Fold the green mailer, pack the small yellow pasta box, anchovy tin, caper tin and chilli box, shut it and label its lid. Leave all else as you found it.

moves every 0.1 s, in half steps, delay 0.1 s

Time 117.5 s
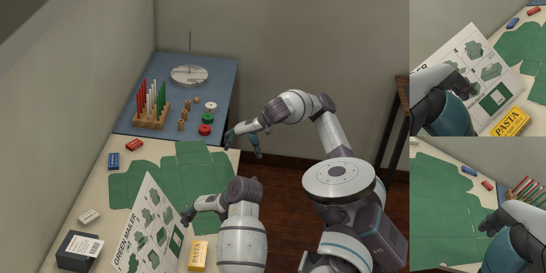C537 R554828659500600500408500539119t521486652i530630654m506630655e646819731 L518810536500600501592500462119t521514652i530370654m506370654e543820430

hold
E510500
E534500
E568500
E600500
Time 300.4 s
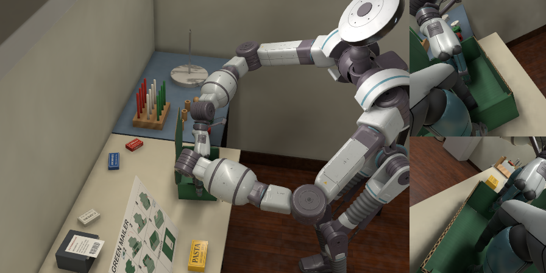C537 R512856659491599488498488401014t522534653i523582655m509555593e566786789 L510847621509599496498496400000t522456652i524429653m509443577e600797550

L496504497502500500500
L496504497504500503500
L499504496507500505500
L499504496509500508500
L499504494509500508500
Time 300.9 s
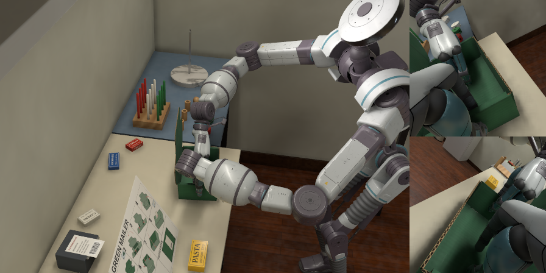C537 R512856659491599488498488401014t522534653i523582655m509555593e566786789 L510847621507600499498499400000t522456652i525430653m509443578e602798549

L499504494509498506500
L499504496511498506500
L499504494511498506500
Rt502500500 L499504494511500506500
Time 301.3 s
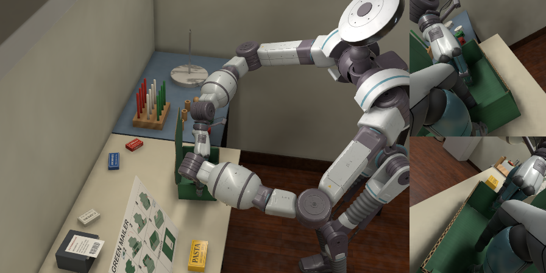C537 R512856659491599488498488401013t522534653i523582655m509555593e566786789 L510847621501600504498504400000t523456652i525431653m509443578e605800547

L499504496510500504500
hold
Rt502500501
hold
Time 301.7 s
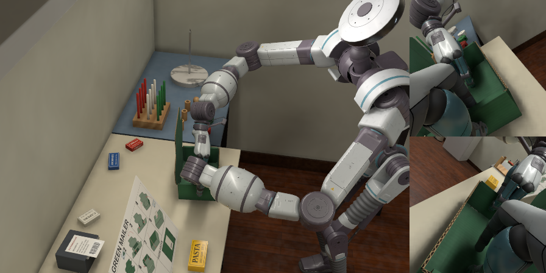C537 R512856659491599488498488401014t522534653i523582655m509555593e566786789 L510847621499600508498508400000t523456652i525432652m509443579e607801546

L498506498500498498500
L498508498496500489500
L498512498492502478500
L496518499489502472500t503477492i504518493m500501500
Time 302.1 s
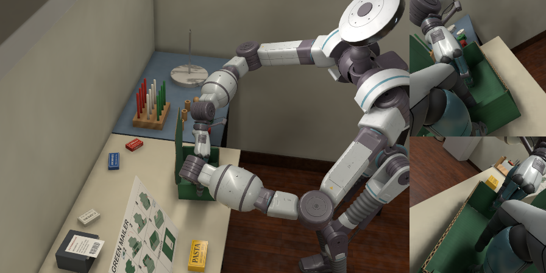C537 R512856659491599488498488401013t521535653i523582655m509555593e566786789 L511847621508600503498504400000t521455652i525431653m509443577e604800549

L494524499489500470500
Rt503499500 L494528499493498472500
L496534497494498477500t503477492i501519492
hold
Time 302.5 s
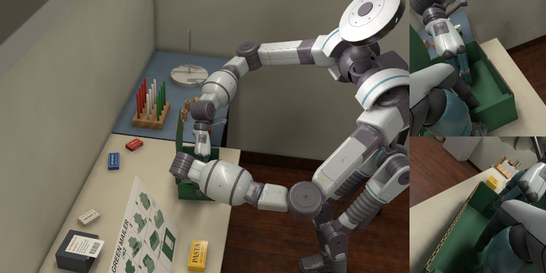C537 R513856659491599488498488401013t521535653i523582655m509555593e566786789 L510847621520598498498499400000t521456652i527432653m509443575e596797555

L499534494500500490500
Rt504498501
hold
Lt503478492i503516493
Rt505498501 L497538495t503481493i502514494
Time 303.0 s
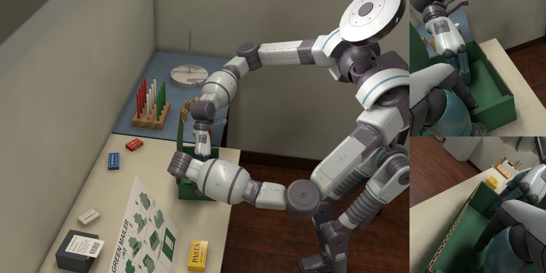C537 R513856659491599488498488401013t520535653i523582655m509555593e566786789 L510847621521598497498498400000t521456652i525432653m509444575e595797555

L497542495t503483494i502512495
L499544496t503484495i502510496
L499546496t502485496i501509497
Lt502486496i501508497e499508506
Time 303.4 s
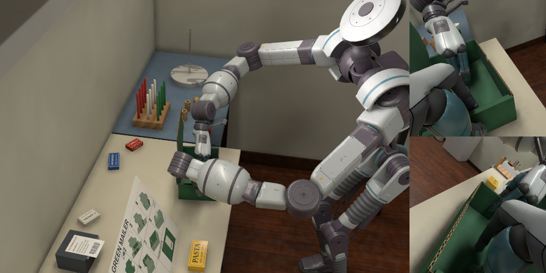C537 R513856659490599488498488401013t520534653i523582655m509555593e567786789 L510847621521598497498498400000t521457652i525433653m509444574e595797556

Rt506498501 L499548494i501507497
Lt502486496
Li501506498
hold
Rt507497502
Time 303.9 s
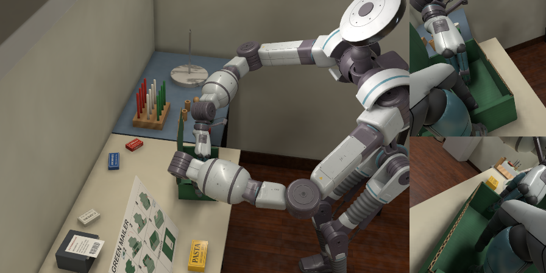C537 R513856659490599488498487401013t520535653i523582655m509555593e567786789 L510848622521598497497497400000t521458653i525433653m509444574e595796555

L497546493t501490497i501504498m500500503
L499538494501498494500t500497499i500501499m500500502
R498518498t507497501 L499530494503498496500t500501500i500499500m500500501
R501490494t507497501 L499516492
R504458489 L499502492503498496500i500499501
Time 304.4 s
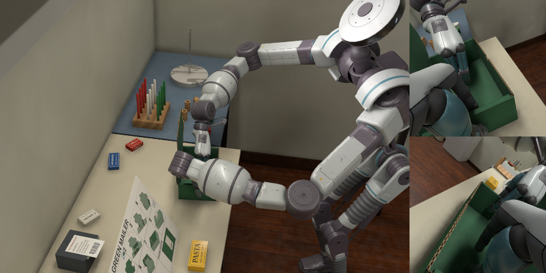C537 R513856659491599488498488401014t524534654i523582655m509555593e566786789 L510848622520598497497498400002t521460653i525432652m510444573e596797554

R500426490t503498500e492464509 L499482492t500500499i500498500
R501412496t497501499e492456511 L501460496504498499500t500503500i499496500m500501503
R502418502t495502499e494462511 L502432498511500506500t500506500i498491501m500501507
R505432505t495502499e496472510 L507422497518500513500i498490502
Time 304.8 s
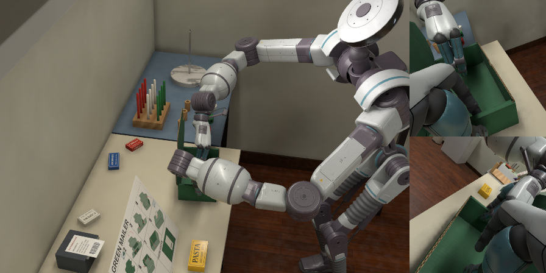C537 R513839657491599487498487401015t525533654i523582655m509555593e565778791 L510839620518598501498501400006t521463653i524427653m509445577e597795551

R505448517500502498500e503474517 L509428481515498519500i499492502m499501511
R506458534503502496500 L512444464511496520500m499501510
R510468559503502494500t499500500 L521462439506494521500i499498500
R515476578505502495500 L525476427506492521500m500499504
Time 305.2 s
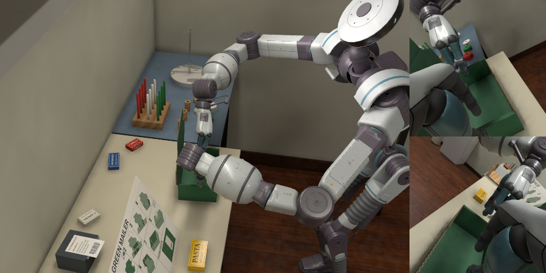C537 R514829664493599488496488401014t522534653i523582655m509555593e567773797 L512826613503600509500509400013t521466653i523419655m509446589e607793541

R518484594505502493500 L517486448i500499500m500500503
R520490595505502493500e546476563 L507498481501498504500m500500503
R509500565e530480540 Le501496496
R502504525e510492512
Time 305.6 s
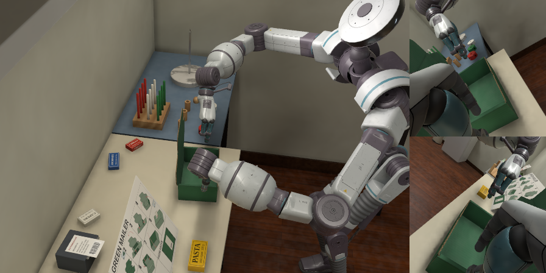C537 R518826682495600491494491401014t521534653i523582655m509555593e576768809 L515825607497599510502510401013t521466653i523418655m509446592e614793535

L496502497
hold
hold
hold
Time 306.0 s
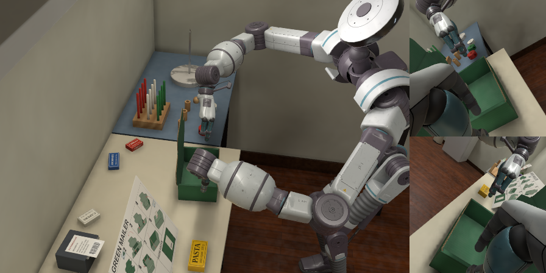C537 R518826682496600492494492401014t521534653i523582655m509555593e576768809 L514825606497599510502510401013t521466653i523418655m509446592e614792535

R499502504 L501500504
R499502504 L503502505
R502502502
hold
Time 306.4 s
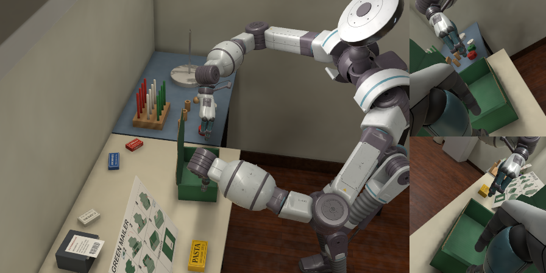C537 R518826683496600492494492401014t521534653i523582655m509555593e576768809 L515825607497599510502510401013t521466653i523418655m509446592e614792535

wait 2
Li500499500
Lt500507502i500490502m500499505
Lt500522503i500476502m498490532
L500500500t500535501i503463500m497459555
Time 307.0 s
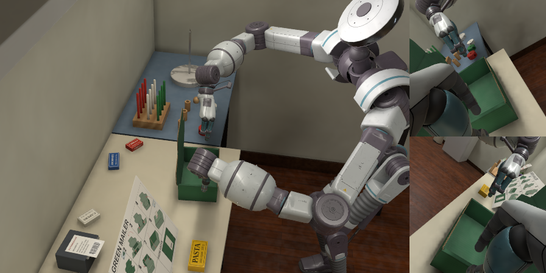C537 R518826683496600492494492401014t521534653i523582655m509555593e576768809 L515825607497599510502510401020t521470654i523412656m509446596e614792535

Lt501536498i505467497m497433552
Li506480497m499441528
Lt500515497i504488498m501466508
Li502494499m501483500
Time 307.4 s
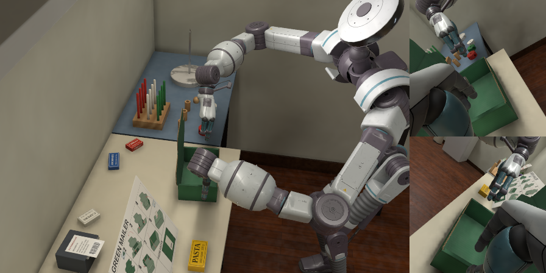C537 R518826683496600492494492401014t521534653i523582655m509555593e576768809 L515824607497599510502510401109t522508653i529375654m505381655e614792535

hold
Lm500495499
hold
Ri500501500
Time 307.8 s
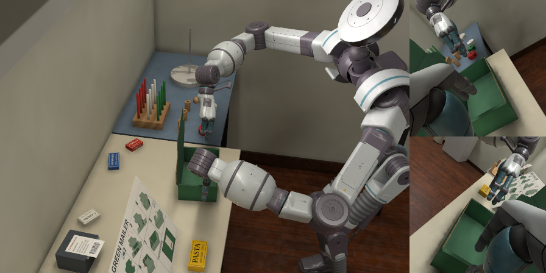C537 R518826683496600492494492401014t521534653i523582655m509555593e576768809 L515824607497599510502510401119t521514652i530370653m506370655e614792535

Rt500493501i500510502m499501505
Rt499477503i501525503m498508530
Rt500462500i504538500m496537554
Rt500461497i506536496m497566552
Rt501474496i506523496m499560529
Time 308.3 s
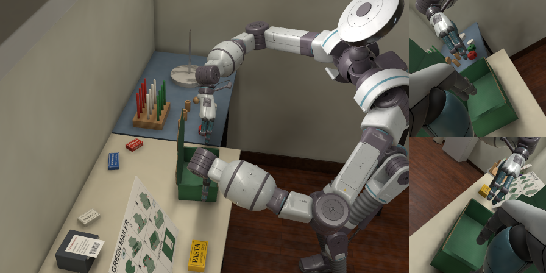C537 R518826683496600492494492401068t521506655i525614657m506574638e576768809 L515825607497599510502510401119t521514652i530370654m506370655e614792535

Rt500487497m501540507
Rm501517500
hold
Rt500499500m500503500
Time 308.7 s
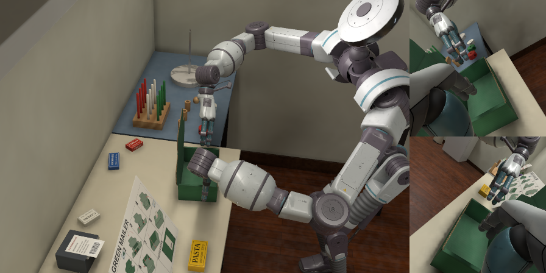C537 R518826683496600492494492401119t521487652i530630653m506628655e576768809 L515825607497599510502510401119t521514652i530370654m506370655e614792535

hold
hold
hold
R512490539500506498500 L498506475500484498500t500493502i500502501m500502500
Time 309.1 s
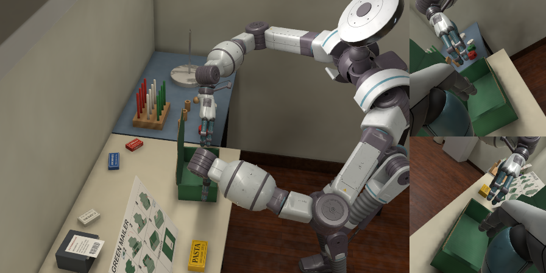C537 R518826683496600492494492401119t521486652i530630653m506630655e576768809 L515825607497599510502510401119t521514652i530370654m506370655e614792535

R523480577501514496500 L498512453500470498500t500489501i500506501m500506500
R530474595501516496500 L500512441500462498500t500487501i500509501m500509500
R533474593500514498500 L502510443498460500500t500488500i500510500m500510500
R529476592501514496500 L498514443498460498500t500490500i500509500m500511500
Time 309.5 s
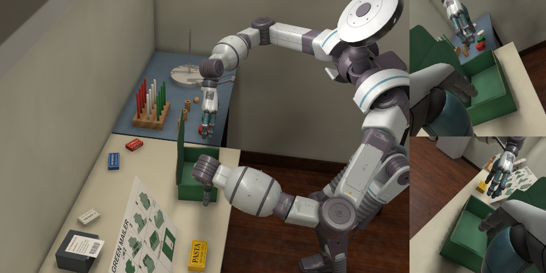C537 R523822698497600492485492401119t521486652i530630653m506630655e590763823 L514827598497599510523510403103t521501653i530379655m506377655e623792529

R524480585501514496500e572464555 L495514444500462498500t500496500i500510500m500511500
R515488553 L495514444500462498500t500497500i500505500m500505500e546488469
R507496519500504498500 L497514445498460500500i500504500m500505500
L495512444498460500500t500496500i501500500m499500500
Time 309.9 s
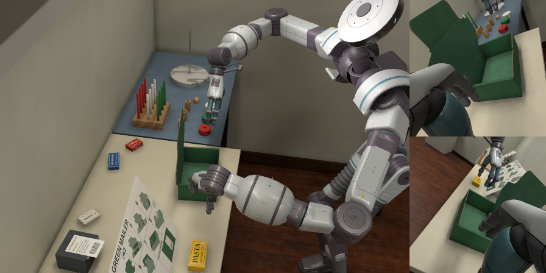C537 R527818712498600493478492403119t521486652i530630653m506630655e601758830 L513829586496600508550509414085t521494653i529389655m506388655e632790523

L497516445500460498500t500492500i500503500m500502500
L497514445500460498500t500501500i501500500m500501500
L497512447498462498500t500502500i500501500
L497510447498462500500t500504500m500501500
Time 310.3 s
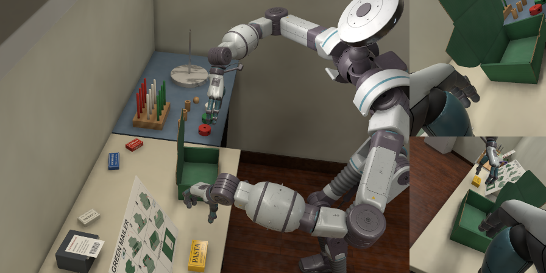C537 R527818712499600493477493403119t521486652i530630653m506630655e600758830 L512832574496600507573507432080t521491653i530390655m506390655e640788519

L497512447498460500500
L497512445498460500500
L497514445498462498500
L498514443498462498500
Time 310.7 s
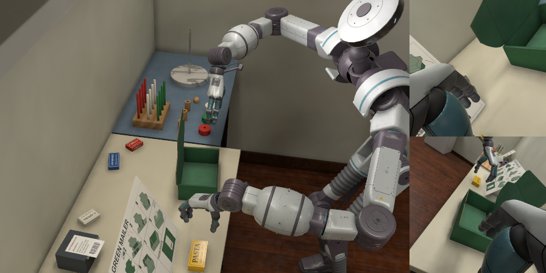C537 R527818712499600493477493403119t521486652i530630653m506630655e600758830 L512835563496600505590506456082t521493653i530390655m506390655e645787516

L495512444498462498500e518488491
L495512444498462500500
L497510447498464500500
L500510467498478500500
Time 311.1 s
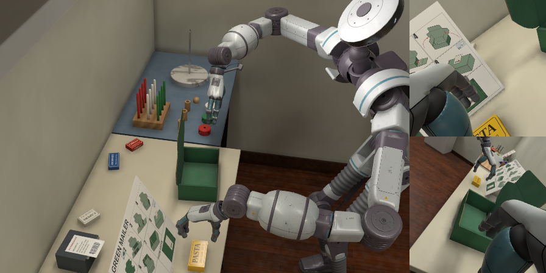C537 R527818712499600493477493403119t521486652i530630653m506630655e600758830 L511837551497600504598504483082t521493653i530390655m506390655e648785515

L500504488498492500500
L500502500
hold
hold
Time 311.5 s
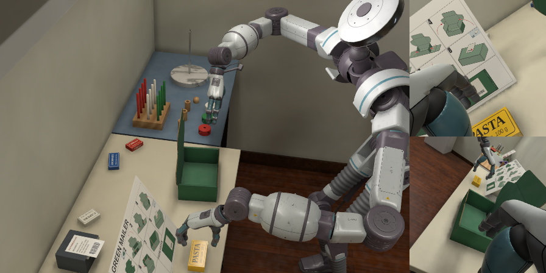C537 R527818712499600493477493403119t521486652i530630653m506630655e600758830 L511838548497600503599503490082t521493653i530390655m506390655e649785515

hold
hold
R498498498
hold
hold
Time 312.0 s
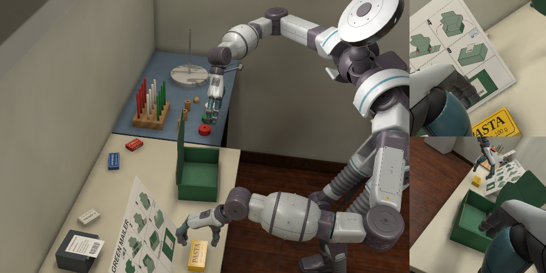C537 R527818712499600493477493403119t521486652i530630653m506630655e600758830 L511838548497600503599503489082t521493653i530390655m506390655e649785515

hold
L496536499
L494572499
L496586499
L496568497
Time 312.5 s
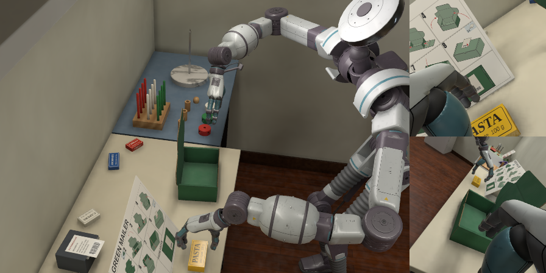C537 R527818712499600493477493403119t521486652i530630653m506630655e600758830 L510848548497600503599503489082t521493653i530390655m506390655e648790517

L500540500
hold
hold
hold
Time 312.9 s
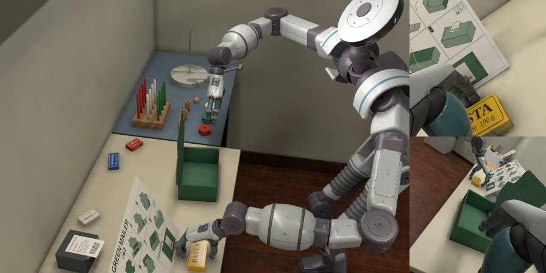C537 R527818712499600493477493403119t521486652i530630653m506630655e600758830 L510855548497600503599503489082t521493653i530390655m506391655e648792518

hold
hold
L498500498
hold
L498498498
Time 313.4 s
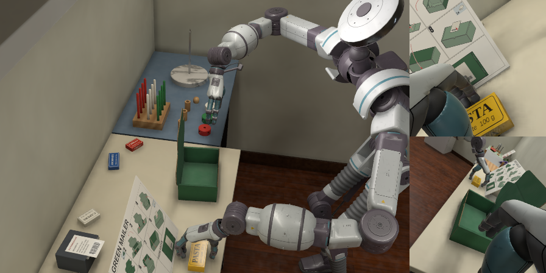C537 R527818712499600493477493403119t521486652i530630653m506630655e600758830 L509855547497600503599503489082t521493653i530390655m506391655e648792518

hold
L500500498
hold
Lt500497500i500503500m500503500
Lt500496500i500505500m500505500
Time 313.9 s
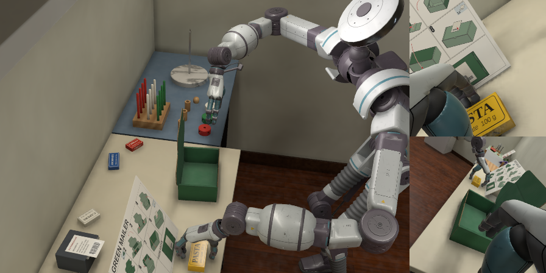C537 R527818712499600493477493403119t521486652i530630653m506630655e600758830 L509855547497600503599503489082t521493653i530390655m506391655e648792518

Lt500496500m500505500
Lt500496500i500505500m500505500
Lt500496500i500505500m500505500
Lt500496500i500505500m500505500
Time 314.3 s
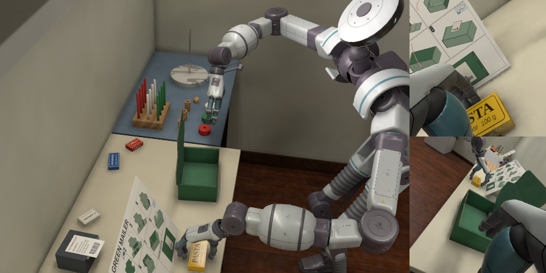C537 R527818712499600493477493403119t521486652i530630653m506630655e600758830 L509855547497600503599503489071t521488653i530397655m506397655e648792518

Lt500496500i500505500m500505500
Lt500496500i500505500m500505500
Lt500496500i500505500m500505500
Lt500496500i500505500m500505500
